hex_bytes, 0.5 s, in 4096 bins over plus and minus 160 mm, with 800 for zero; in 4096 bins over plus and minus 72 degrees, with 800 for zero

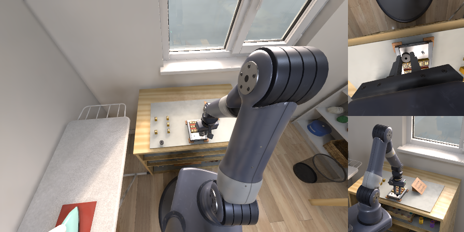R 174 660 336, 0 100 -1, -97 0 -23, 23. Base. Head 15 55. Camera 724, 0 82 57, 100 0 0

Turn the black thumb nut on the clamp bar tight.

800800800800802807A74800800800800800
